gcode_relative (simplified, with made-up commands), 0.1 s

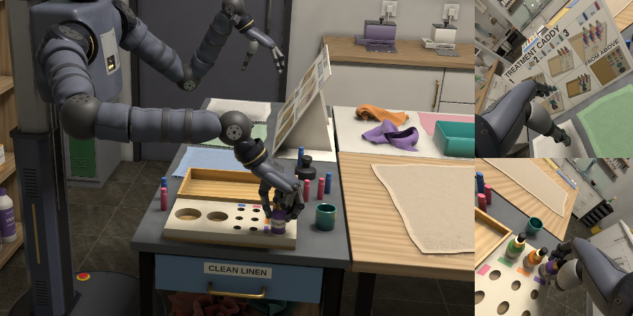R 634 -471 73, 0 0 -100, 100 1 0, 24, tips 15 26 125, 24 66 125, 6 66 125, -10 43 56, -22 42 51. L 531 302 200, 0 0 -100, -100 0 0, 96, tips 15 12 123, 21 -106 124, 4 -106 125, -12 -107 122, -28 -104 102. Base. Camera 656 -1675 689, -9 92 -38, 99 11 4

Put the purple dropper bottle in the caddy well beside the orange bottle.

T1 G91 G1 X0.0 Y-0.2 Z-1.4 A0.0 B0.0 C0.0 S9.6
